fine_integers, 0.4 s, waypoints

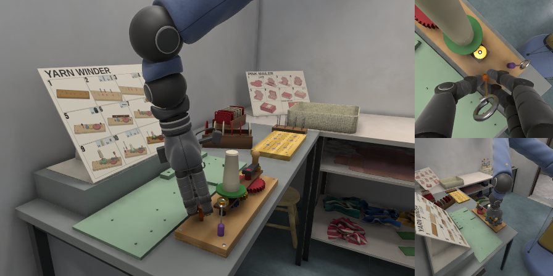R 548 -494 57, -17 -15 -97, -57 82 -2, 0, tips 0 -12 176, 15 14 178, -15 3 175. Base. Camera 320 -13 373, 38 -88 -29, -92 -39 0
54786,-49441,5671,8644,-27966,1306,0,0,-1187,17609,1517,1436,17811,-1517,297,17523,0,0,0

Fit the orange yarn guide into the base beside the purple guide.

54790,-49437,5463,8647,-27967,1301,0,0,-468,17303,1517,154,17314,-1517,169,17463,1,0,-2
